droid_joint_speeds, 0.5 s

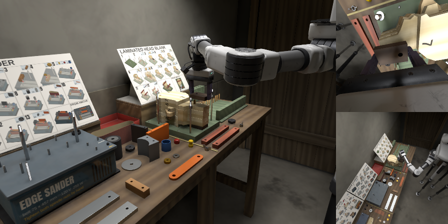R joints -73 88 83 115 85 93 -135, 669 99 980, 1 -10 -99, 100 4 1, 78. Torso joints 687. Base. Camera 114 919 1248, 64 -70 -33, -74 -67 -2

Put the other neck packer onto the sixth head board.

[0.03, -0.04, 0.06, -0.06, 0.05, -0.05, -0.03, 0.39, 0.000, 0.000, 0.000, 0.000]
